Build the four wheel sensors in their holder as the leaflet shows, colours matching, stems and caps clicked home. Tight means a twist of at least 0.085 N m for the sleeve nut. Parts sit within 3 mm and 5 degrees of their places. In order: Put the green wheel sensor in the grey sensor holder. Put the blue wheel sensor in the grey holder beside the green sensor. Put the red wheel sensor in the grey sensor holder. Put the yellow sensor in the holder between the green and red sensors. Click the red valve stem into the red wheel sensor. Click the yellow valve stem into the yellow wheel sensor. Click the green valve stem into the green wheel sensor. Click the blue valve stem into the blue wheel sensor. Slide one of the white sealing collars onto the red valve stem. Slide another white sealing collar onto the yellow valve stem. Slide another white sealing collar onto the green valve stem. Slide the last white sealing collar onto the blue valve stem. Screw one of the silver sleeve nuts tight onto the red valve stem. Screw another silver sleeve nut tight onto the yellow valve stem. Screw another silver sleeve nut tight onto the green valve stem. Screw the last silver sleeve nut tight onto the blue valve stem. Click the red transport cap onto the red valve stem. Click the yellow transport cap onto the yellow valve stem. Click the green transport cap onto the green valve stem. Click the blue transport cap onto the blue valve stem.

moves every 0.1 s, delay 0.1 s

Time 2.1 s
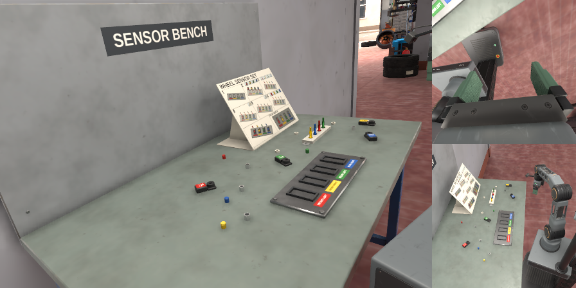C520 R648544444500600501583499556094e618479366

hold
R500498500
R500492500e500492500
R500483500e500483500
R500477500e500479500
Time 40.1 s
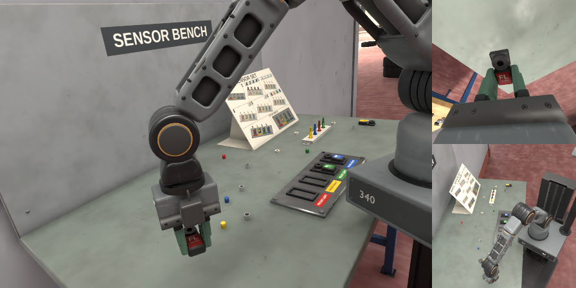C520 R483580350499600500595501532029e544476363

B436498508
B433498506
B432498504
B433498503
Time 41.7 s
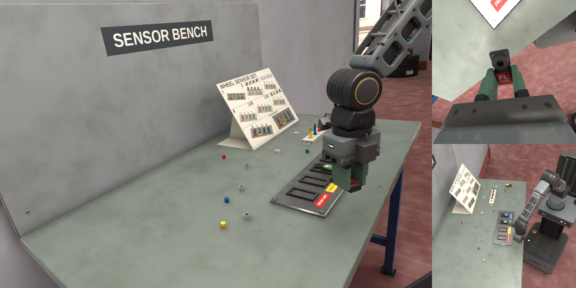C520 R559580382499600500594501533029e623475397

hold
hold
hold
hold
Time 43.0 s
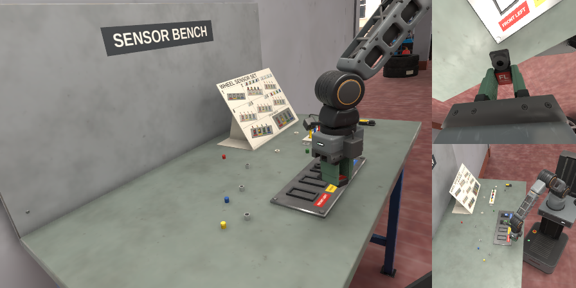C520 R556582393499600500587501549029e620477402

R487521542500483500500
R488525538500484500500
R489526532501487500500
R493525521501492500500
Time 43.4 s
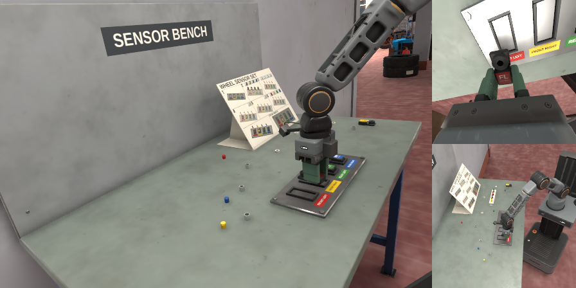C520 R551591412499600499572501570029e614484411

R497521511500496500500
R499514504500498501500
R500506501
R501502499
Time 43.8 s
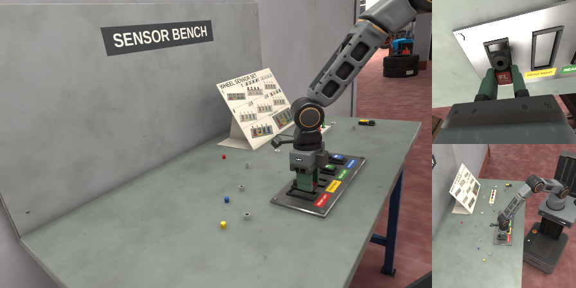C520 R549600418499600500565501576029e609491414

hold
hold
hold
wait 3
R498500501
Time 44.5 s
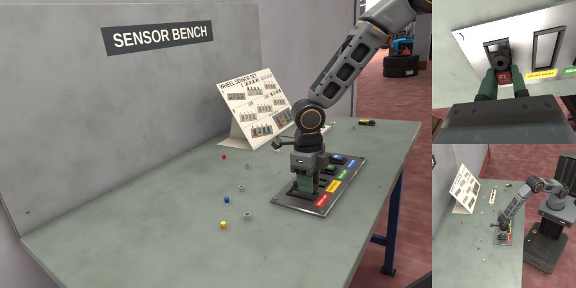C520 R549600418499600500565501576029e609491414

R496500501500499499500
R496501500
R498503500
R499505500
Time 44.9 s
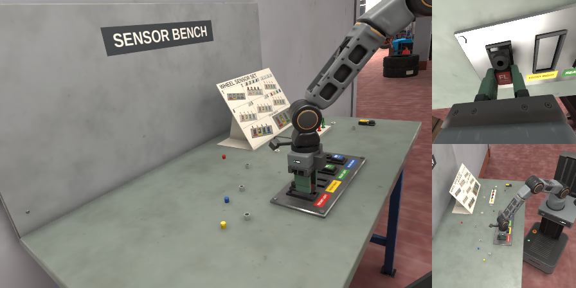C520 R547601418500600500565500576029e609492414

R500505500
R500505500
R501504500
R500504500
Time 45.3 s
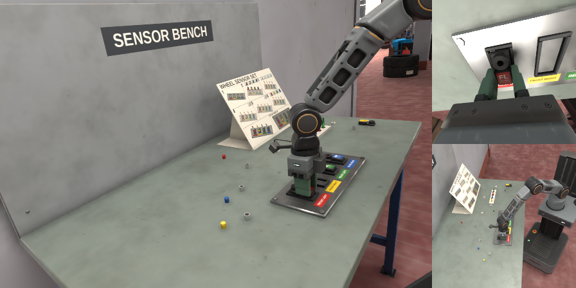C520 R547603418500600500565500576029e608494414

R500505500
R500505500
R500500500
hold
